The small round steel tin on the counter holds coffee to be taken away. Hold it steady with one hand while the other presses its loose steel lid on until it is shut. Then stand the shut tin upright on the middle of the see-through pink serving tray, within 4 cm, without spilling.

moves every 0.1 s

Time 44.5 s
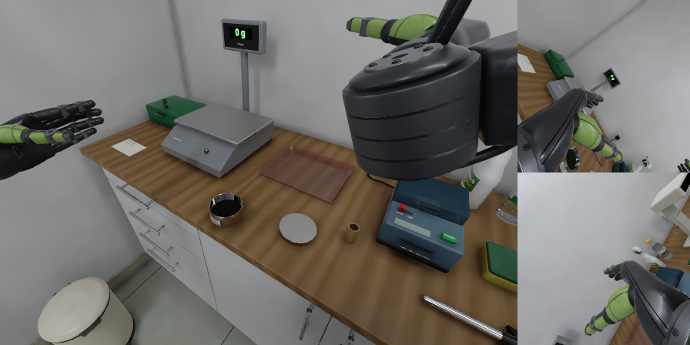C537 R546507337491492599599505509096t515488623i521606624m504606625r487607622l472604602e591488269 L426540341596488526526499404096t515512623i521394624m504394625r487393622l472396602e397607260

R501499499 L501499499
hold
Li501500500r500511501l500502501
Li502500500m501500500r500542494l502524507
Li502500500m502500500r502563467l506554496
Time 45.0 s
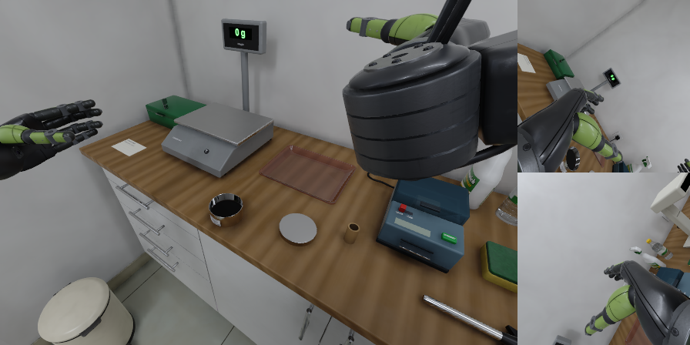C537 R546507337491492599599505509096t515488623i521606624m504606625r487607622l472604602e591488269 L427540341596488526526499404096t515512623i523395624m505394625r487424619l473412608e397607260

Lr503549448l507560468
Lr502522458l505537455
Lr501503481l501510466
Ll500500486
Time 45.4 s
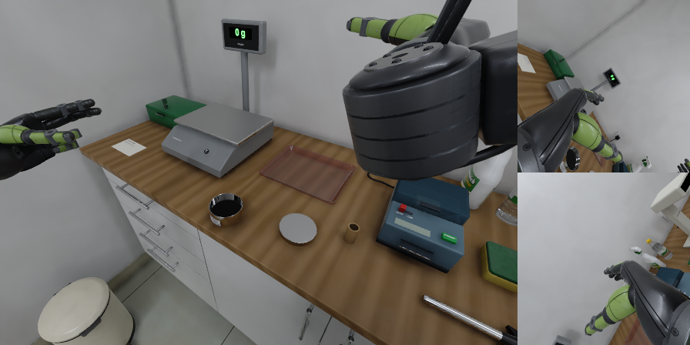C537 R546507337491492599599505509096t515488623i521606624m504606625r487607622l472604602e591488269 L427540341596488526526499404096t515512623i523394624m506394625r490461571l479462566e397607260

Lr500500498l500498495
Rt500499499i500502499 Lr500499496l501499497
Rt500492497i500509496m500505498r500503499
Rt498485492i500518489m500512493r500509495l499505497 Lr500500498l500500499
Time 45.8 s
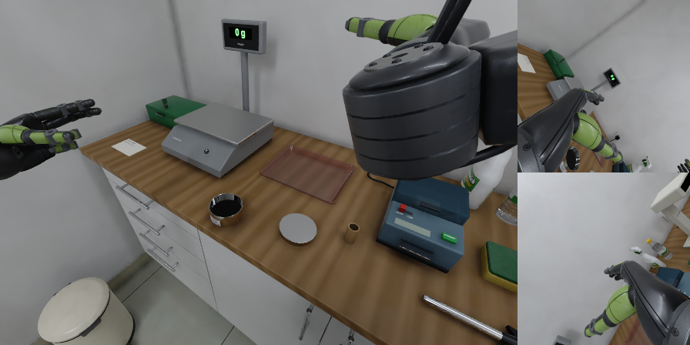C537 R546507337491492599599505509096t515483621i521609623m504609624r487609621l472605602e591488269 L427540341596488526526499404096t515512623i523394624m506394625r490460567l479461560e397607260

Rt500481488i500521486m500520487r500515490l499511492 Lr500500499
Rt500484488i500514489m500514489r500516488l498517485
Rt500490491i500509492m500510492l499513488
Rt500496494m500506494r500508493
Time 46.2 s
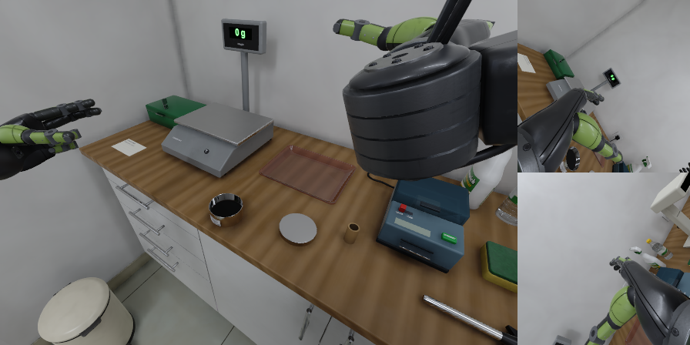C537 R546507337491492599599505509096t514465609i521628610m504626612r487625609l470620589e591488269 L427540341596488526526499404096t515512623i523394624m506394625r490460566l479461560e397607260

Ri500502497r500506495l499504495
Rl499503496
hold
R503502500499500501500
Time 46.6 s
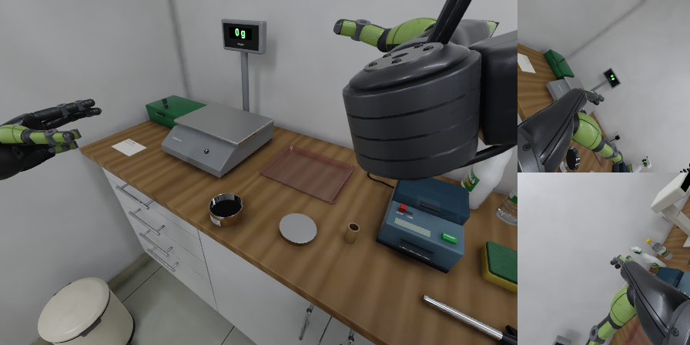C537 R546507337491492599599505509096t515464606i521630607m504630608r487631604l470623586e591488269 L427540341596488526526499404096t515512623i523394624m506394625r490460566l479461560e397607260

R507506501496501503500
R511511503493501505500e508503497
R514516505491501508500e510504494
R517522505489501510500e513507494
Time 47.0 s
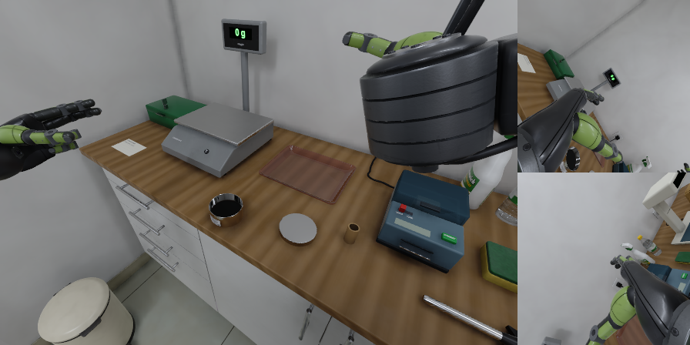C537 R551514339493502600599515507096t515464606i521630607m504630608r487631604l470623586e594490268 L427540341596488526526499404096t515512623i523394624m506394625r490460566l479461560e397607260

R519527505486501512500e517510495
R519532505484501516500e520511494
R518538503482501520500e521514494
R515542500480500523500e523517493
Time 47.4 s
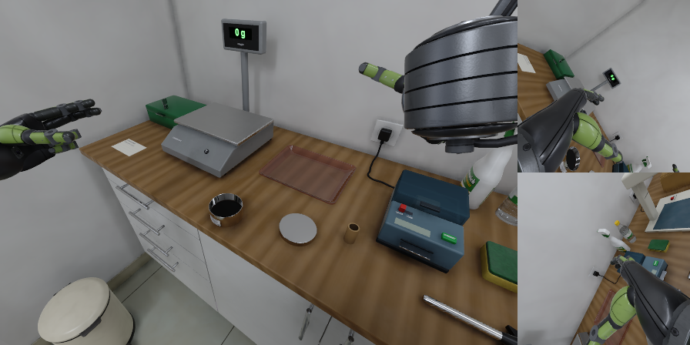C537 R558530341490524597591541499096t515464606i521630607m504630608r487631604l470623586e602495265 L427540341596488526526499404096t515512623i523394624m506394625r490460566l479461560e397607260

R510544497479500527500e525520492
R503545493479499531500e526523493
R495545490479499536500e527526493
R486540488480499540500e526529493
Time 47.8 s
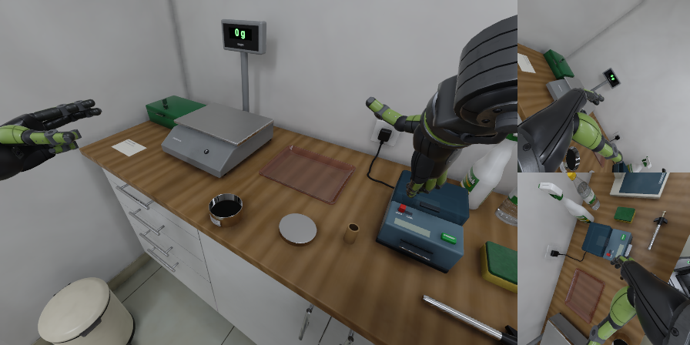C537 R556551338472543586561577481096t515464606i521630607m504630608r487631604l470623586e613505262 L426540341596488526526499404096t515512623i523394624m506394625r490460566l479461560e397608260

R478533487480500544500e526534494
R471523487480501548500e525537496
R466511489481502551500e523540497
R464498493482504554500e521543499
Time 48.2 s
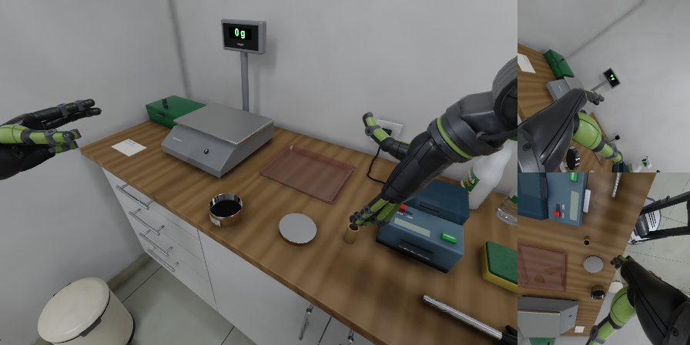C537 R544558333447537576504591459096t515464606i521630607m504630608r487631604l469624585e623520260 L426540341596488526526499404096t515512623i523394624m506394625r490460566l479461560e397607260

R467486498482507556500e519547501
R473476505482509557500e516550503
R482471513480511557500e512552506
R492470522478514556500e508554509
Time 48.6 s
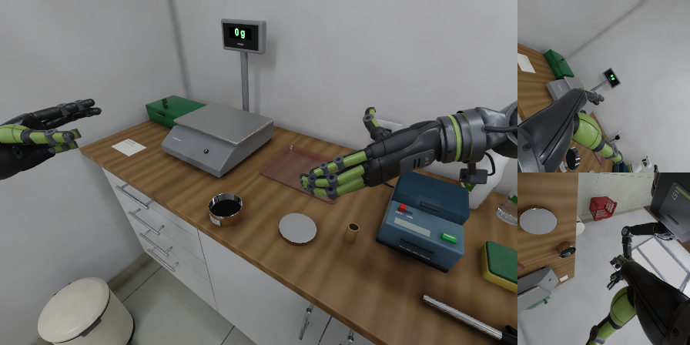C537 R532547337440506580427539443096t515464606i521630607m504630608r487631604l469624585e630540261 L426540341596488526526499404096t515512623i523394624m506394625r490460566l479461560e397607260

R502475530475516554500e503553513
R509486537471516551500e499553515
R512501542468517547500e494553517
R510517542464516543500e489551519
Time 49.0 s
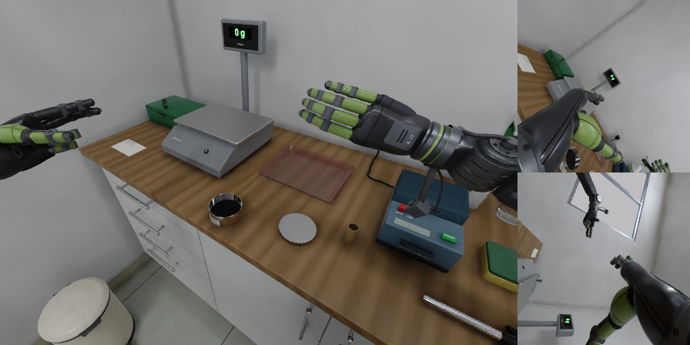C537 R536544354460508591417455467096t515464606i521630607m504630608r487631604l469624585e630561267 L426540341596488526526499404096t515512623i523394624m506394625r490460566l479461560e397607260

R504534540460514538500
R494548534458511532500e482544521
R481559524456508526500e478542522
R471565513455505520500e476537522
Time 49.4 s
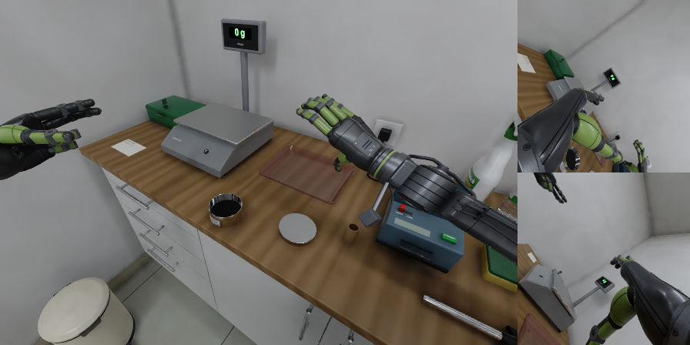C537 R532569367461548578445419522096t515464606i521630607m504630608r487631604l469624585e622580276 L427540341596488526526499404096t515512623i523394624m506394625r490460566l479461560e397607260

R471560506457504514500e477528521
R483546503463505508500e482516518
R497530503469506502500e488506515
R505521500472506499500e491500514
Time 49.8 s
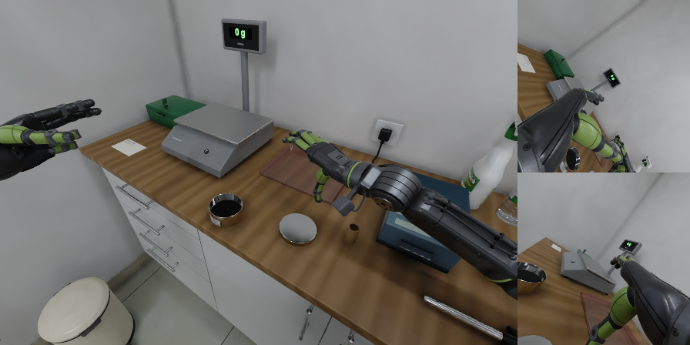C537 R526588367460578547456438565096t515464606i521630607m504630608r487631604l469624585e615588283 L427540341596488526526499404096t515512623i523394624m506394625r490460566l479461560e397608259

R506516496475504497500e492498513
R505514492477503497500e494497511
R503511489479501497500e494497511
R502509486480500496500e494497511
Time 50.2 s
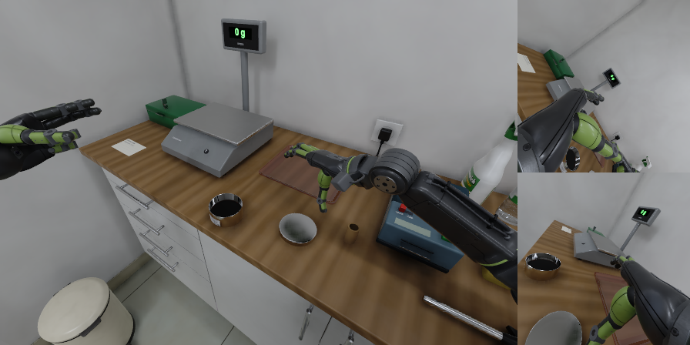C537 R528595363465592519456466583096t515464606i521630607m504630608r487631604l469624585e612587288 L427540341596488526526499404096t515512623i523394624m506394625r490460566l479461560e397607259

R501507485482499496500e494497510
R501504485484498497500e495497508
R502503485487497497500e496498506
R502500486489497497500e496498506
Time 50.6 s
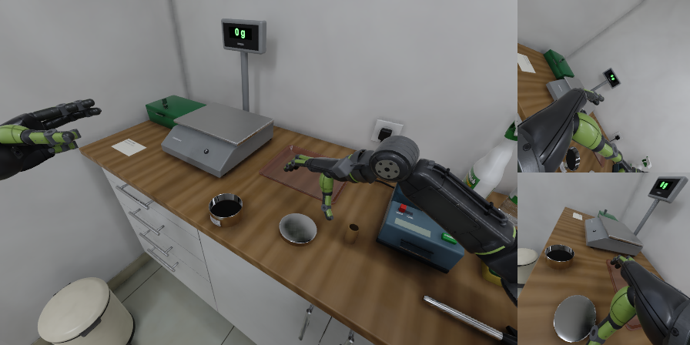C537 R529598356469595497452487587096t515464606i521630607m504630608r487631604l469624585e610586291 L427540341596488526526499404096t515512623i523394624m506394625r490460566l479461560e397607259

R502500488491498498500
R501499490493498498500
R501499492495499498500
R501498495497499499500
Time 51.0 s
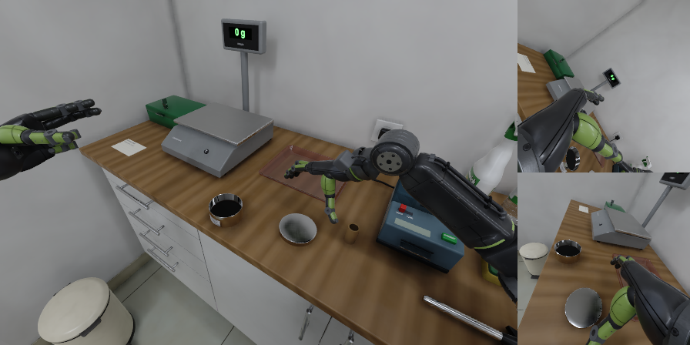C537 R529598352472595487450497586096t515464606i521630607m504630608r487631604l469624585e609585293 L427540341596488526526499404096t515512623i523394624m506394625r490460566l479461560e397607259

hold
hold
R500499499
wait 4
R500498498
hold
hold
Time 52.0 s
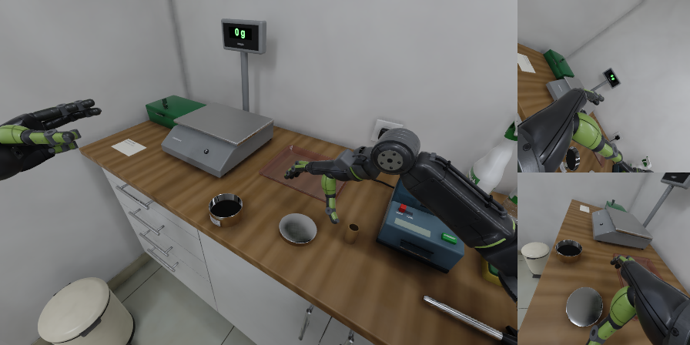C537 R530597351472595487449497586096t515464606i521630607m504630608r487631604l469624585e609585293 L427540341596488526526499404096t515512623i523394624m506394625r490460566l479461560e397607259

hold
R500500499t500505506i500492507m500492507r500492507l502492508 L505505501499500504500
R500502499t500512510i500488510m500488510r500488510l503489511 L510512503498499507500
R500503499i500488510m500488510r500488510l502488511 L516520505497498511500
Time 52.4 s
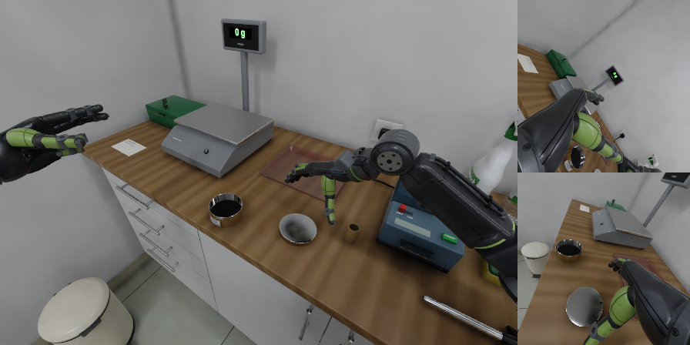C537 R529598351472595486449497586096t515472613i521621615m504621616r487622612l472613596e609585293 L429544342596495527527499404096t515512623i523394624m506394625r490460566l479461560e397607259

R500503499t500508506i500488508m500488508r500488508l500495504 L521527508497498515500
R500504499t500505504i500494504m500495504r500494504l499497502 L524531509496498518500
R500505499t500504502i500494503m500495503r500494503 L525533510495498518500
R500505499t500504502i500497502m500497502r500497502 L525534510495498518500
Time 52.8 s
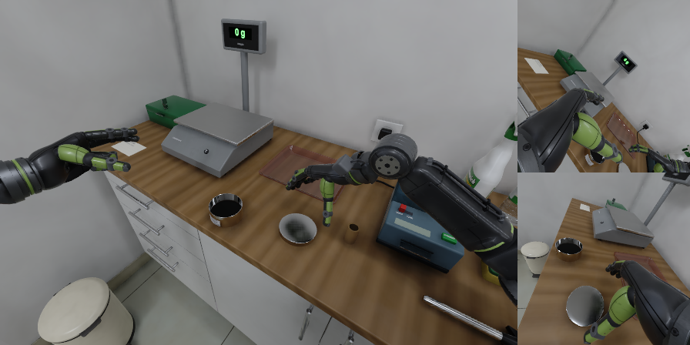C537 R529600351472595486449497586096t515479618i521611621m504613622r487612618l472606601e609586292 L440559347593522529530500405096t515512623i523394624m506394625r490460566l479461560e396607258

R501504499t500504502i500499500m500499500 L525536509495498518500
R501503499t500503501i500494502m500496501 L525538509496498518500
R500503499t500496498i500500501m500499501 L525539509496498518500
R499504499t500501500i500502499m500501500 L525540509496498517500
